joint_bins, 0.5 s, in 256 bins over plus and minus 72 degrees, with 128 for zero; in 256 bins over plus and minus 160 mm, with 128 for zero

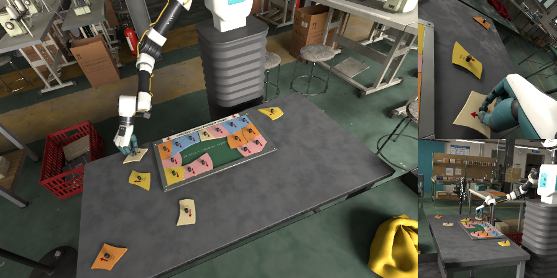R joints -7 51 69 32 -37 37, 352 -665 33, 0 -1 -100, 76 -65 0, 3, tips 15 32 124, 16 56 126, 7 43 71, -10 40 63, -21 39 57. Torso joints 445. Base. Camera 1087 -470 737, -68 15 -72, 34 93 -13

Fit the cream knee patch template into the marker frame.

118 139 140 131 125 140 0 128 128 128 128 128 128 128 128 124 128 129 125 127 129 126 128 128 128 128
